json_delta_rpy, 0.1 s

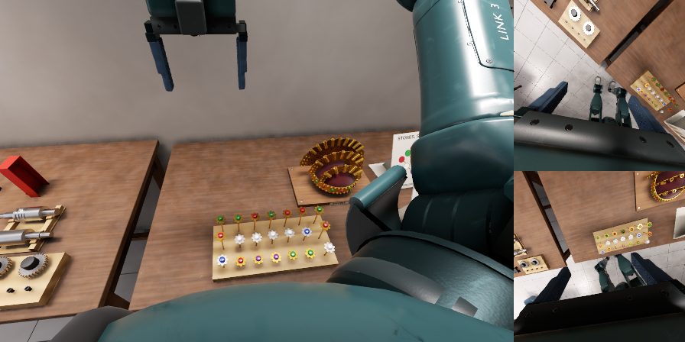R 439 -187 485, 0 2 -100, -51 -86 -2, 110. L 449 201 485, 0 0 -100, 0 -100 0, 110. Base. Head -36 46. Camera 95 -47 638, 57 -41 -72, -58 -81 0

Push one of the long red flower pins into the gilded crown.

{"right": {"position": {"x": -2.0, "y": -2.3, "z": -3.8}, "grip": 0.64}, "base": {"forward": 0.4, "left": -0.2, "turn_left": 0.0}}
